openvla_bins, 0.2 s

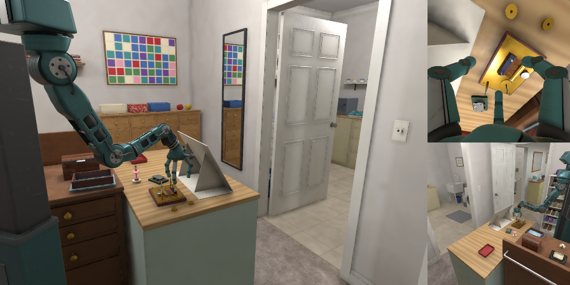R -176 168 1218, -1 97 22, -90 9 -43, 93, tips 0 -55 153, 48 27 153, -47 27 153. Base. Camera 545, 1 -97 -23

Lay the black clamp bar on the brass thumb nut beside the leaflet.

128 132 129 129 127 127 161 128 128 128 128 128 128 128 128 128 128 128 128
